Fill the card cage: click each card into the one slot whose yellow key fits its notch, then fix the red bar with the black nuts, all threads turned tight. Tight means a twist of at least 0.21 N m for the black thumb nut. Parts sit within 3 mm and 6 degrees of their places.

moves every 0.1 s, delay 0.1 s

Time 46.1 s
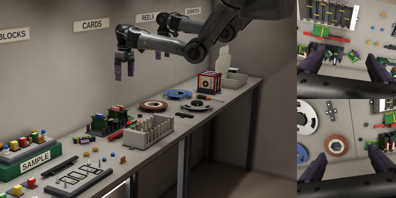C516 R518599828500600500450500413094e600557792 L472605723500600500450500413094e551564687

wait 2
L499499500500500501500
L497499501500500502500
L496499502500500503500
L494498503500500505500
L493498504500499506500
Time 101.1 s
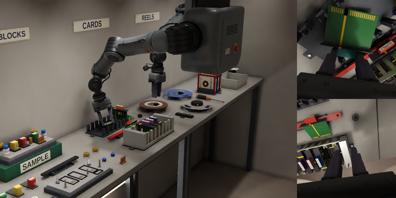C516 R510643780496600500556503583024e549536832 L448674756529596497593473524043e464567703

R485484488495524514500 L514475501497487496500
R484483487493525514500 L524473505494477492500
R483483486492525514500 L530474507492473490500
R483482486491524514500e505499502 L532474507491472489500
R484482487490523513500 L532475507489472489500
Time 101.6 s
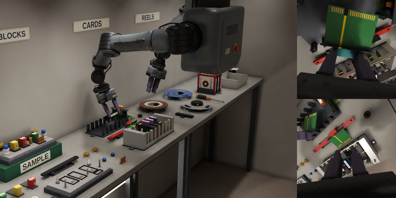C516 R501634773471595496583528549024e554537835 L458661758539592500579467552043e458561697

R486484488490521512500 L532475507488472489500e494497492
R490489492492515509500 L532474508487473489500e495493492
R492492494494509506500 L531474507486474489500e496498492
R497496497497505503500 L531475508485474488500e497500491
L532475507484475488500e497500491
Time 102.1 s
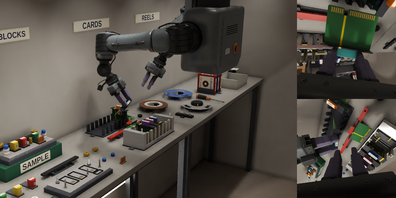C516 R495627767451587494586549514024e555538836 L475646762556583505533472590043e455560692

L530475507484477488500e498503492
L527477507485479489500e497503494
L521482505488485491500e499502495
L513488503492490494500
L506495502496495497500
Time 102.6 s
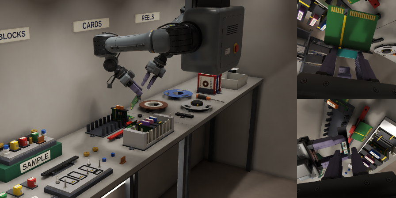C516 R495626767451587494586550512024e555538836 L491634766570571509490496599043e453561688

L502499500
hold
hold
R498503500
R495507500
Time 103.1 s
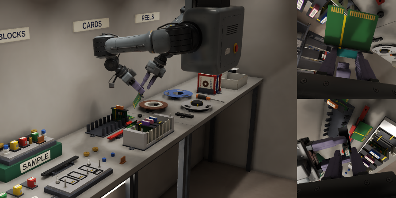C516 R495626767451587494586550512024e555538836 L492632767571569510486500599043e453562688

R493512500500499501500
R492514500
R492514500
R493511499
R496507499
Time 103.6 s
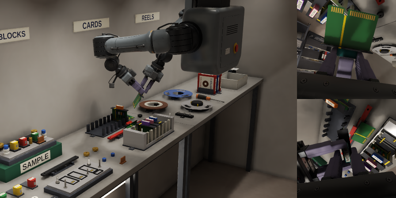C516 R491633767450586493585550513024e553543835 L492632767571569510486500599043e453562688

R497504499
hold
hold
R501500500499500500476
hold
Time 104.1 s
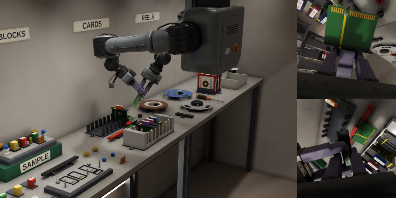C516 R490635766450586493585551513024e552545835 L492632767571569510486500599043e453562688

R500500500
hold
hold
hold
hold
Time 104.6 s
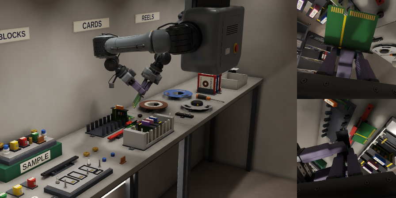C516 R490635766450586493585551513011e553545835 L492632767571569510486500599043e453562688

hold
L500500501500500500517
hold
hold
hold
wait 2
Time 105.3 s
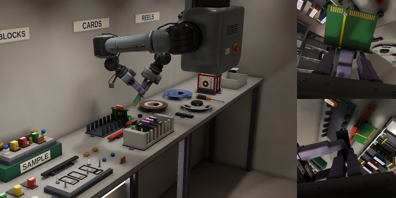C516 R490635766450586493585551513011e553545835 L492632767571569510486500599058e453562688

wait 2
L497497499
L492492498
L483488494500500503500e494484495
L474487487499500507500e492473488
R502500500502498499500 L470494475498500512500e489475479
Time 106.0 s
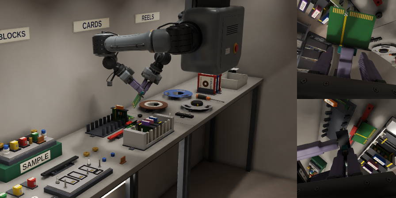C516 R490635766450586493585551513011e553545835 L490630766571570510486500599060e452559687

R507500499504495497500 L472508463498500517500e486484468
R514501497506489494500 L475518456498500521500
R522502496509483490500 L475520454497500522500
R526502496511478487500e483481489 L474519455497500522500
R528503495511476485500 L474519455498500522500
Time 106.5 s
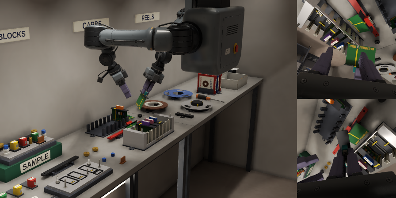C516 R496635765459591494586541532011e550542834 L474634745543590506486500599060e446550669

R530503494510474485500 L475518456498500521500
R530504494508473485500 L476516458497500520500
R527509496506473484500 L481513466498500517500
R520516498505474484500 L486509476498500512500
R513519498503480488500 L492505486499500507500
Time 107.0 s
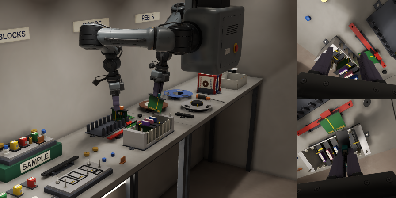C516 R510637763485599497568512572011e540536827 L462642723509600502486500599060e445547654

R506516499501490494500e490506494 L496502495
R502510500500496498500
R500504501
hold
hold
